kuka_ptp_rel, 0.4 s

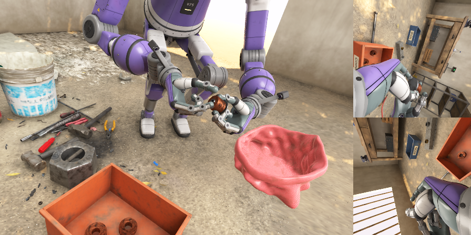R joints 30 25 -32 118 -63 -23 -149, 535 -65 478, 69 64 34, 66 -38 -64, 12, tips 15 28 124, 15 66 125, 7 44 74, -10 40 66. L joints 46 17 -25 91 115 -41 43, 528 -33 453, 4 -86 51, -67 35 65, 13, tips 16 -28 123, 16 -67 125, 7 -45 63, -10 -43 56. Torso joints 19. Camera 881 -257 652, -80 29 -52, 24 96 16

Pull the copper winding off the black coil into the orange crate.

R: PTP_REL {A1 -0.05, A2 -1.76, A3 -0.30, A4 -1.37, A5 -2.06, A6 0.59, A7 0.61}
R: GRIP(18.5)
R: SET_thumb({thumb_x 0.9, thumb_y -4.4, thumb_z 0.0})
R: SET_index({index_x 0.0, index_y 4.9, index_z 0.1})
L: GRIP(0.3)
